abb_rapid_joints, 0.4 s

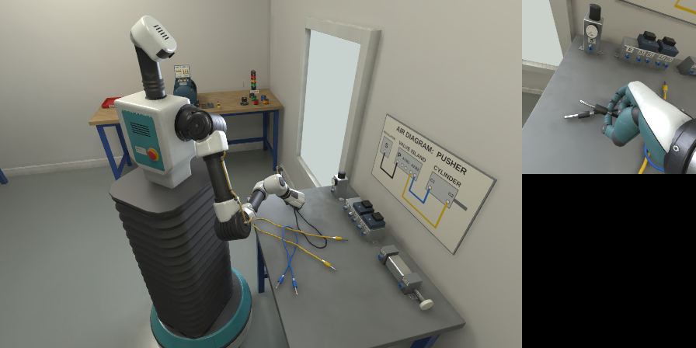R joints -27 27 113 -9 -60 94, 329 -391 44, 31 21 -93, 42 -91 -6, 0, tips 18 34 107, 19 54 108, 7 45 63, -10 42 56, -22 42 51. Torso joints 398. Base. Camera -636 -725 892, 74 39 -55, 46 -89 -1
MoveAbsJ [-26.5,26.7,113.4,-8.8,-60.1,93.8], vmax, fine, tool0;
g_MoveTo 0.0;
Set_thumb [17.6,34.4,106.6];
Set_index [19.5,54.2,108.1];
Set_middle [6.6,44.6,63.0];
Set_ring [-9.9,42.1,56.2];
Set_little [-21.9,42.1,50.8];
Set_torso [398.0];
Set_base [0.0,0.0,0.0];

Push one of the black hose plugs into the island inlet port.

MoveAbsJ [-20.2,24.9,110.6,-10.2,-73.7,103.7], vmax, fine, tool0;
g_MoveTo 0.5;
Set_thumb [18.0,40.8,103.5];
Set_index [20.3,47.8,104.7];
Set_middle [6.6,44.6,62.9];
Set_ring [-10.4,41.6,56.9];
Set_little [-21.5,42.1,50.7];
Set_base [-0.3,-0.1,0.0];
